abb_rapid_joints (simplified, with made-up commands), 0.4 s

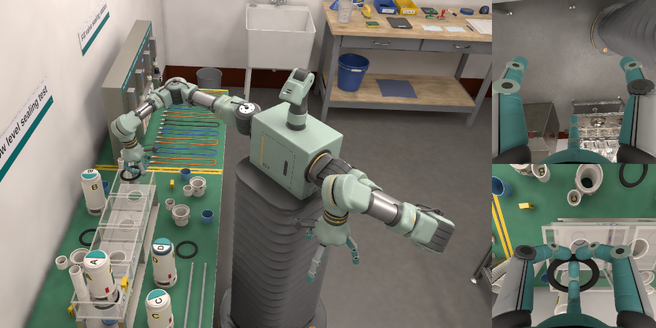R joints 77 81 -87 95 130 -106 27, 364 -506 240, -15 12 -98, 94 34 -10, 11, tips 0 -13 132, 11 5 132, -14 8 132. L joints 151 75 -114 118 -120 149 -120, 305 399 525, 0 0 -100, -26 -97 0, 142, tips 0 82 147, 71 -41 147, -71 -41 147. Torso joints 493. Base. Camera 988 811 1447, -53 -57 -63, -76 65 5
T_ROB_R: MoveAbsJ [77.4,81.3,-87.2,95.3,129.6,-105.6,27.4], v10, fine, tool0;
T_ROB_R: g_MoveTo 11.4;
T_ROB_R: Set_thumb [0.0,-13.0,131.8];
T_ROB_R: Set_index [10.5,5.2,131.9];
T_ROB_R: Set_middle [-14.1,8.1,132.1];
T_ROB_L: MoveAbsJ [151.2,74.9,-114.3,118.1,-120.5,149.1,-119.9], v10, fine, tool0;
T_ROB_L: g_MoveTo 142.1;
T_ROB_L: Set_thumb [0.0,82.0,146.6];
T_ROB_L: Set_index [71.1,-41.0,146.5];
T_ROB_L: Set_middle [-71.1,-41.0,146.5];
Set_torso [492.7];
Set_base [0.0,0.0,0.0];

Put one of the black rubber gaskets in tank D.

T_ROB_R: MoveAbsJ [68.5,75.3,-88.4,89.7,122.0,-92.8,21.0], v200, fine, tool0;
T_ROB_R: g_MoveTo 0.0;
T_ROB_R: Set_thumb [0.0,-10.8,130.2];
T_ROB_R: Set_index [7.6,6.2,130.9];
T_ROB_R: Set_middle [-8.1,5.1,128.2];
T_ROB_L: MoveAbsJ [151.4,75.0,-114.3,118.3,-120.5,149.3,-119.9], v10, fine, tool0;
